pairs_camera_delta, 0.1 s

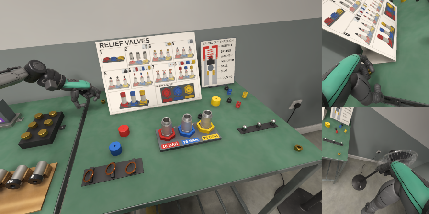R 557 34 35, 4 78 62, 29 -60 74, 96, tips 15 -12 123, 21 106 124, 4 106 125, -13 107 122, -28 104 102. L -300 -12 657, 13 77 63, -73 50 -46, 19, tips 17 -23 106, 17 -71 108, 6 -44 74, -10 -40 66, -21 -39 59. Base. Head 18 30. Camera 432, -5 -78 -62

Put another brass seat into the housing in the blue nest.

R: position x=+0 y=+0 z=+0 | L: position x=+1 y=-7 z=+24 rotation rx=-0.2 ry=-4.7 rz=-2.1 grip=-1 thumb thumb_x=+0 thumb_y=+0 thumb_z=+0 index index_x=+0 index_y=+0 index_z=+0 middle middle_x=+0 middle_y=+0 middle_z=+0 ring ring_x=+0 ring_y=+0 ring_z=-1 little little_x=+0 little_y=+0 little_z=+0 | base forward=+0 left=+0 turn_left=+0.0
